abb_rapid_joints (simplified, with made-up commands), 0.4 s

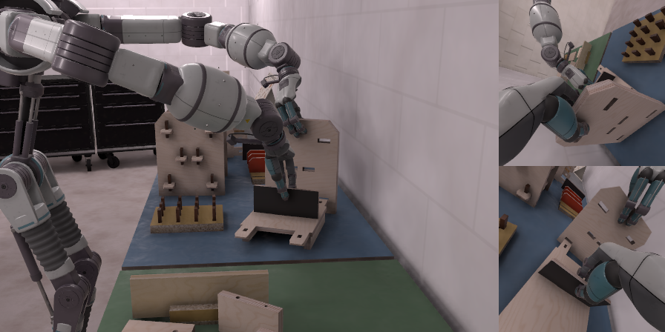R joints 96 59 -107 84 116 -34 -62, 751 -366 119, 19 -9 -98, 41 91 0, 4, tips 22 46 153, 34 70 154, 9 70 154. L joints 104 13 -104 67 130 -39 -90, 820 -187 260, 44 -22 -87, 42 91 -2, 19, tips 21 -39 153, 34 -79 154, 9 -79 154. Torso joints 542. Base. Camera 560 -1707 565, 6 96 -26, 100 -7 -1
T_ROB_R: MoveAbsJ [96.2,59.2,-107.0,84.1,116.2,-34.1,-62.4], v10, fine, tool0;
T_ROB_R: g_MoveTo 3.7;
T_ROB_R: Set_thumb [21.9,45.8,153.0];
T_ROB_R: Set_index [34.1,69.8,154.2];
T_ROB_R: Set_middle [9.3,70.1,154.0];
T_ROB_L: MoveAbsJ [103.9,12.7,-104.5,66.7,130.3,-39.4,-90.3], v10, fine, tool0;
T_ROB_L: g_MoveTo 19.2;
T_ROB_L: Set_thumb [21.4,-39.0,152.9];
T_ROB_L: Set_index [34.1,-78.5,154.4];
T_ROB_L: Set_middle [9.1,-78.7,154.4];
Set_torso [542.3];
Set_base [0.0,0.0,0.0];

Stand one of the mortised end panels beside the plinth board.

T_ROB_R: MoveAbsJ [96.0,59.1,-107.0,83.9,116.3,-34.0,-62.4], v10, fine, tool0;
T_ROB_R: g_MoveTo 0.0;
T_ROB_R: Set_thumb [25.6,65.8,146.0];
T_ROB_R: Set_index [32.4,61.9,151.3];
T_ROB_R: Set_middle [8.0,58.2,148.2];
T_ROB_L: MoveAbsJ [103.7,12.6,-104.4,66.6,130.2,-39.5,-90.4], v10, fine, tool0;
T_ROB_L: g_MoveTo 21.3;
T_ROB_L: Set_thumb [21.7,-37.5,152.4];
T_ROB_L: Set_index [34.3,-79.0,154.4];
T_ROB_L: Set_middle [9.1,-79.1,154.9];
Set_base [0.0,-0.1,0.0];
